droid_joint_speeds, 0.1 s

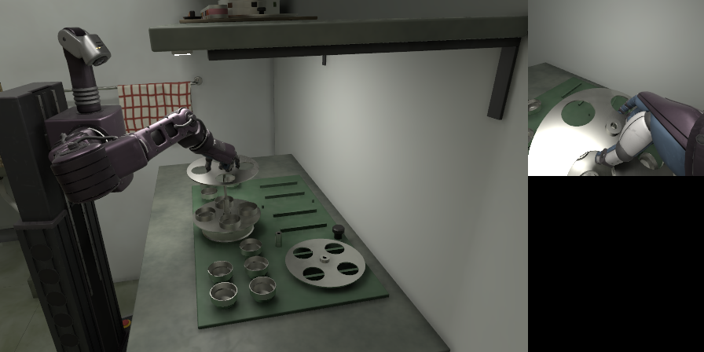R joints 115 65 -100 135 81 -55 76, 416 -98 1056, -7 43 -90, 99 15 0, 43, tips 12 1 104, 12 75 106, 6 37 52, -9 35 47, -19 35 43. Torso joints 622. Base. Camera 499 -1017 1424, 3 92 -39, 100 -4 -3

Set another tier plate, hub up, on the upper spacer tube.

[-0.03, -0.07, -0.03, 0.02, -0.15, -0.06, 0.06, 0.66, 0.000, 0.000, 0.000, 0.000, 0.000, 0.000, 0.000, 0.000, 0.000, 0.000, 0.000, 0.000, 0.000, 0.000, 0.000, 0.000, 0.000, 0.000, 0.00]
